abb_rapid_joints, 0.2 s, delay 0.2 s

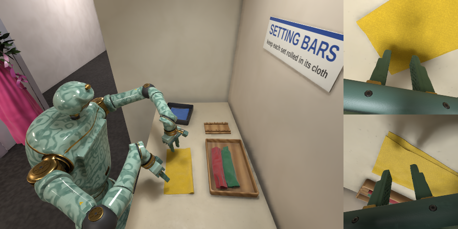R joints 107 35 -95 123 94 -103 77, 516 -111 69, 49 1 -87, -61 71 -34, 32. L joints 116 21 -102 90 -115 99 -1, 559 78 78, 12 3 -99, -62 -78 -10, 32. Torso joints 226. Base. Camera 616 -607 786, -8 82 -57, 100 5 -5
T_ROB_R: MoveAbsJ [106.7,35.3,-94.5,123.1,93.7,-102.8,77.4], vmax, fine, tool0;
T_ROB_R: g_MoveTo 32.3;
T_ROB_L: MoveAbsJ [115.8,20.6,-101.7,89.8,-115.2,98.7,-0.6], vmax, fine, tool0;
T_ROB_L: g_MoveTo 32.3;
Set_torso [226.5];
Set_base [0.0,0.0,0.0];

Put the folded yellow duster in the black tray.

T_ROB_R: MoveAbsJ [107.4,30.6,-95.3,119.8,96.5,-102.7,94.5], vmax, fine, tool0;
T_ROB_R: g_MoveTo 40.3;
T_ROB_L: MoveAbsJ [113.4,12.0,-101.1,74.6,-111.2,104.4,5.1], vmax, fine, tool0;
T_ROB_L: g_MoveTo 36.3;
Set_base [-0.1,0.0,0.0];
